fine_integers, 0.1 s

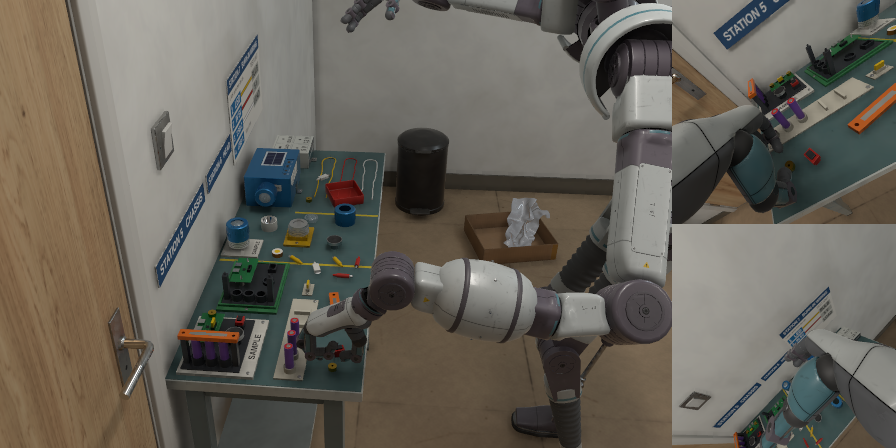R 603 25 1373, 46 73 -51, 70 -65 -30, 119, tips 21 -14 152, 30 130 154, 6 130 155. L 635 555 828, 0 0 -100, -100 -1 0, 16, tips 25 -33 133, 26 -83 135, 8 -54 93. Base. Camera 504 1614 1807, 10 -85 -52, -99 -11 -1
60311,2514,137250,-21762,-7329,-10072,11900,2128,-1356,15192,2995,12956,15361,574,13025,15452,63507,55548,82831,22297,-22122,-61,1566,2453,-3261,13286,2556,-8327,13504,823,-5406,9291,0,0,0

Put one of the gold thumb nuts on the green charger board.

60346,2539,137246,-21763,-7330,-10068,11900,2124,-1353,15192,2996,12954,15362,572,13022,15453,63622,55560,80831,22345,-22169,26,1588,2429,-3206,13277,2544,-8342,13510,821,-5453,9289,4,6,1
